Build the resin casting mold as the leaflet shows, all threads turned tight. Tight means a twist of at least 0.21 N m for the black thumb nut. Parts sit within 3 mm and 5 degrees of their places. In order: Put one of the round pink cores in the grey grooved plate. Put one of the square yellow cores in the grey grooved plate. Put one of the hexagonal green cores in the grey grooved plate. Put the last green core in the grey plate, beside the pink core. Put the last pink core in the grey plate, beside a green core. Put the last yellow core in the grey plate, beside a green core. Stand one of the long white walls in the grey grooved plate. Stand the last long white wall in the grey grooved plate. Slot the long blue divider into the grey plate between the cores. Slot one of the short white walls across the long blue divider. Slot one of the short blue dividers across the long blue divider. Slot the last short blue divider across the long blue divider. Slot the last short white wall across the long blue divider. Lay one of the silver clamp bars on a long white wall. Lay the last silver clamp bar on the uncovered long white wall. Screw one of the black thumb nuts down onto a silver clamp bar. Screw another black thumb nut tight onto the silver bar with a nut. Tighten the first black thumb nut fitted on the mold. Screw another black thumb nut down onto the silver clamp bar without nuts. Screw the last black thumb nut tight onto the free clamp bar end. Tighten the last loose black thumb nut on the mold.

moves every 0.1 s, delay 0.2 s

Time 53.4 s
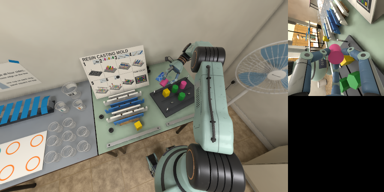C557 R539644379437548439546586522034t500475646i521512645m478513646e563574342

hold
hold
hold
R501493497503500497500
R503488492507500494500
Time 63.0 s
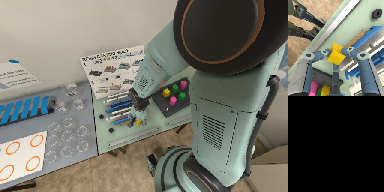C557 R497647313490599491446502584033t500478645i522512646m476513646e531511284

R536474530483500519500i474490486m527487485
R539486533482500520500
R541496534481500520500
R542502533481500520500
R541505532481500520500
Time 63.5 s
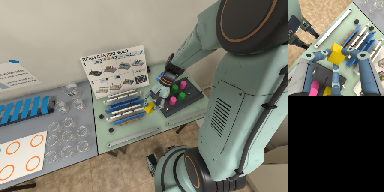C557 R516634328456581461444510582033t500478645i522512646m476513646e544516299

R540505530481500520500
R539505528482500519500t500516493i474491487m528488486
R531505522486500514500
R521505515490500509500
R510503507494500505500t500515493m527489486
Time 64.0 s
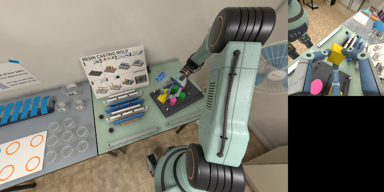C557 R535634343433545440440515578033t500479645i522513646m476513646e561540326

hold
hold
Rt500514494i475491487m526489487
Rt500513494
Rm526490487
hold
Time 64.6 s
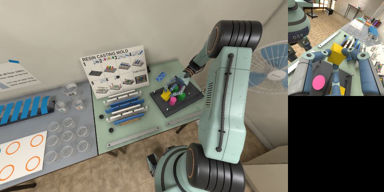C557 R538635345432539438439516578033t500479645i521513646m476513646e563545329

hold
R505500503505498500500i474491487m527489486
R511499506512495501500
R519499509521491501500
R527499513529487501500
R531498515533484500500
R532498516534481498500
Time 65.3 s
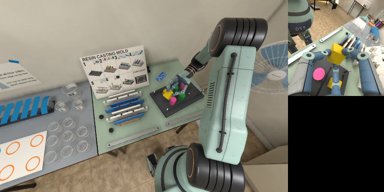C557 R545635348437552442431497572033t500479645i521513646m476513646e564540325

R532498516533478497500
R532498516531476496500t500512495m527490486
R532499516529474494500
R532500515528473492500
R532506515526472491500
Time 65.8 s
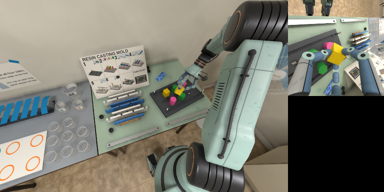C557 R563635358459584464409467527033t500479645i521513646m476513646e564529315

R532514515524471489500
R530529515521472488500i475492487m527491486
R526540513518474488500
R518536509512481490500
R510525505507490494500i473492487m528490486
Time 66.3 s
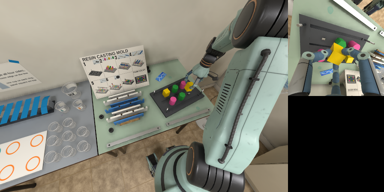C557 R581645367488599492407486465033t500479645i522513646m476514646e564526312

R504513501503496497500
R501504500
hold
Rt499511496
hold
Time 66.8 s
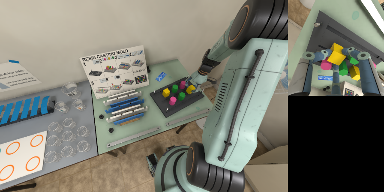C557 R585654370497600500413497451033t500479645i522513646m476514646e564528314

hold
R501502499500500499500t499510496i474493487m528491486
R502504498500501498500t499509496i475493488m527491487
R502508498
R501512498t499508496i476494488m526492487
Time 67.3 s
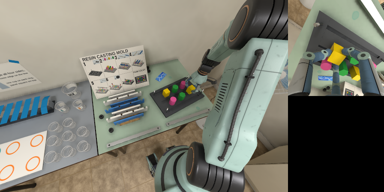C557 R586654369498600500413498451033t500479646i522513646m476514646e564528315

R500513499t499508497i476494489m526492488
R500512500t499508497
R500509500t499509496i474493487m527491486
R500506500t499509496i473493487
Rt499509496i474493487
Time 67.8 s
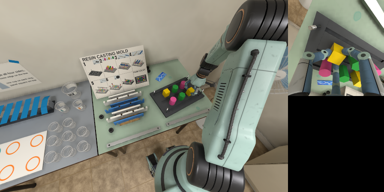C557 R586660369498600500412498452034t500478646i522513646m476514646e565532318

R500501500t499509496
Rt499509496i473492486m528491486
Rt499509496m529491485
Rt499507497i478494490m522491490
Rt500502499i492498497m508497497
Rt500499500i501501500m499500500
Rt500497500i503502500m498502500
Rt500495500i504502500m496503500
Rt500490500i506503500m494504500
Rt500492501
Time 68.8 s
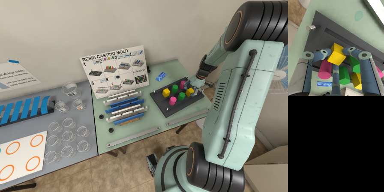C557 R586662369498600500412498452040t500476645i525515646m473515646e565532318

R500500500t500494501i503501501m499500501
Rm502499501
hold
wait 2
R500491500
R499482500500499500500
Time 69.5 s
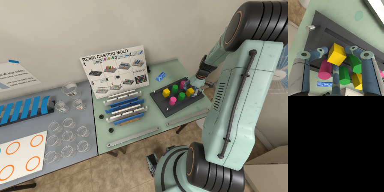C557 R586662369498600500412498452050t500467646i529517647m471517647e565532318

R493477497500497500500
R484477493500494500500
R470485488500488500500
R456495483500483500500t500506500i494497499m506496499
R448500480500480500500t500503500i496498499m504497499
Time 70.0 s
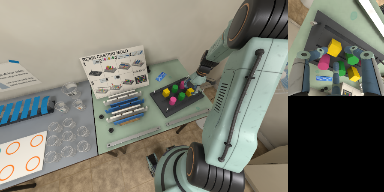C557 R581652367499600500416499446050t500467646i529517647m471517647e560524311

R445500478500478500500t500511496i485491494m515491494
R444500477500477500500t500505500i496498500m504498500
R443500477500477500500t500503501i498499501m502499501
R444500478500478501500t500500502i501501503m499500503
R444500478500478501500i500500501m501500500
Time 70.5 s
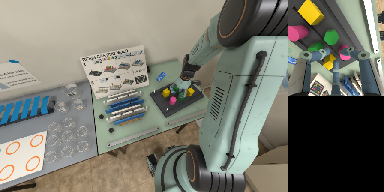C557 R552651355500600500444500417029t500476645i520511645m481511645e546518303

R445499477500478501500t500512495i485491493m515491493
R444500477500478501500t500503500i498499500m501500500
R444500478500478500500t500507497i491495496m509495496
R444500478499478500500t500495502i505503503m495503503
R444500479499478501500i504502502m495503502
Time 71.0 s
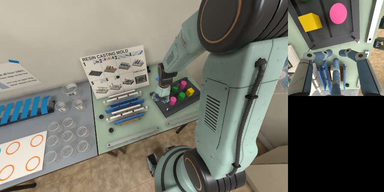C557 R521651343500600501483501401017t500482645i514508644m486508644e534516296

R445501479499478501500t500496502
R447504479500479501500
R452507482500482501500t500500501
R466512488499487501500
R481515494499493501500
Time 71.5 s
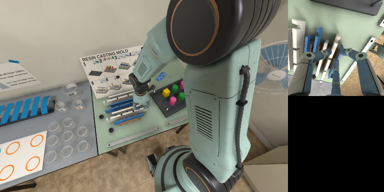C557 R491652331501600501524500403027t500478646i518510646m481511646e521518294

R493511498500497501500
hold
hold
R500500500
hold
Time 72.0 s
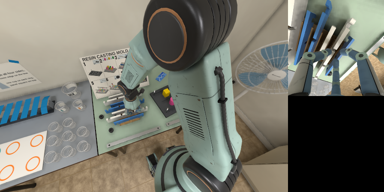C557 R484657328500600500534500406027t500478647i518510646m481511646e517521296

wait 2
R500503501
R499507502
R499511501
R500514500
R500513500
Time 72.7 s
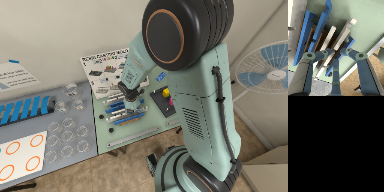C557 R483659329500600500534500406027t500478647i518510646m481511646e515522297

R500509500
R500504500
hold
Rt500505500i496498501m503498501
R500500500
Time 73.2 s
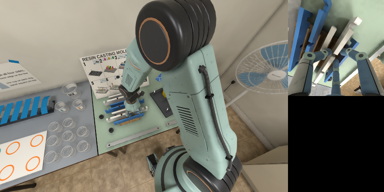C557 R483664329500600500534500406027t500478647i518510646m481511646e513525300

Rt500505500i496498500m504498500
Rt500505500i494497500m505497500
Rt500505500m505497500
Rt500500499i495497500m505497500
Ri494495499m500499499
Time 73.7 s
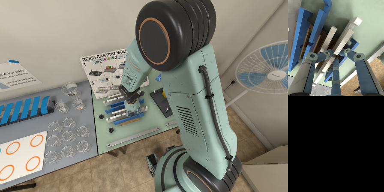C557 R483664329500600500534500406017t500484647i514509647m485509647e513525300

Ri493495499
Rt500501500i494495499
Rt500506498i493495496m508495497
Rt500517492i482488486m520489488
Rt500525485i473482475m529483478
